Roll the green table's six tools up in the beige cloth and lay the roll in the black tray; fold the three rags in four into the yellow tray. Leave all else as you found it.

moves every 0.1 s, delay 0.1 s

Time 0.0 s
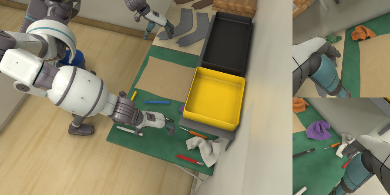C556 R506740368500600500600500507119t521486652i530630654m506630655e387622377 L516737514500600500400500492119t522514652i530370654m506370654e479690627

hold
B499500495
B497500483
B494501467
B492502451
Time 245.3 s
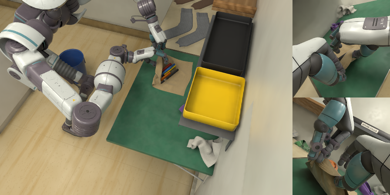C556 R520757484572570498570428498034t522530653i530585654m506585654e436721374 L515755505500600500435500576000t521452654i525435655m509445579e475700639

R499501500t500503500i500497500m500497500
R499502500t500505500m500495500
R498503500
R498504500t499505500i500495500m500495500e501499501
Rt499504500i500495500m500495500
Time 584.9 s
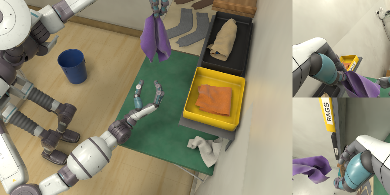C556 R502716416507451587600502493041t521527653i529589655m506589655e384747302 L511641441516593466460537584000t521451654i529437655m506441654e456676558

R506490509503494500500m500499500
R506491508504494500500i500499500m500499500
R506492507504495500500t500502500i500497500m500498500
R506491507503495499500t500501500i500499500
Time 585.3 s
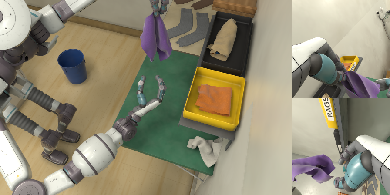C556 R504712419499447585600501502039t521528653i530587655m506588655e390741304 L511641441516593466460537584000t521451654i529437655m506441654e456675558

R505492507503495499500t500503500i500497500
R505492506503496500500t500501500i500499500
R504495505502497500500i500499500
R503495504502497500500i500501500
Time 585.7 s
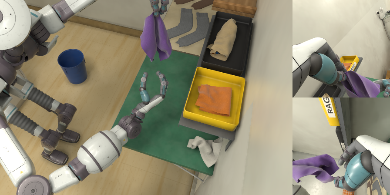C556 R506709422494444582600500508036t522530653i530585655m506587655e395738306 L511641441516593466460537584000t521451654i529437655m506441654e456675558

R502497502
hold
hold
hold
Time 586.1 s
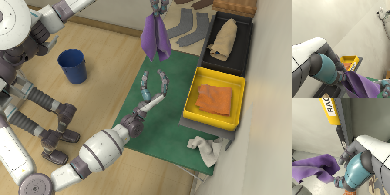C556 R507708422492443582600500510036t522530653i530586655m506587655e396737307 L511641441516593466460537584000t521451654i529437655m506441654e456675558

hold
hold
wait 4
R500499502t500501500i500499500m500499500
R499497504i500498500m500498500
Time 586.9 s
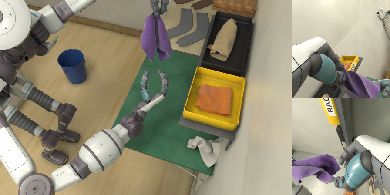C556 R507708422493443582600500509036t522530653i530586655m506587655e396737307 L511641441516593466460537584000t521451654i529437655m506441654e456675558

R499495506t500503500m500499500
R499494508t500507499i500495499m500498499
R498493510t500502500i500498500m500498500
R498493511t500503499i500496499
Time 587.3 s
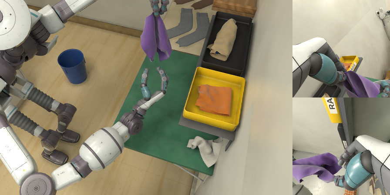C556 R506706425492443582600500509028t522535653i530582654m506584654e397738308 L511641441516593466460537584000t521451654i529437655m506441654e456675558

R498493510t500498500i500500501
R498493509t500501500i500499500
R499493509t500505499i500496499m500498499
R499494509t500498501i500500499m500499500
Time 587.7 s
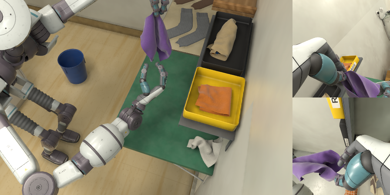C556 R505703429492443582600500510026t522535653i530581654m506583654e399739310 L511641441516593466460537584000t521451654i529437655m506441654e456675558

R499494508t500501500i500498500m500498500
R499494508t500497501i500503501m500499500
R499493509
R499494509i500501500
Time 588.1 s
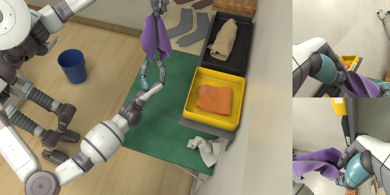C556 R505700433492443582600500510026t522534653i530581655m506581654e400740311 L511641441516593466460537584000t521451654i529437655m506441654e456675558

R500495508
R500496506
R499497504
R499498503
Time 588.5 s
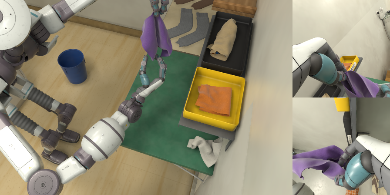C556 R505698436492443582600500510027t522534653i530581654m506581654e401741313 L511641441516593466460537584000t521451654i529437655m506441654e456675558

hold
hold
Rt500502500i500499500m500499500
Rt500505500i500496500m500496500
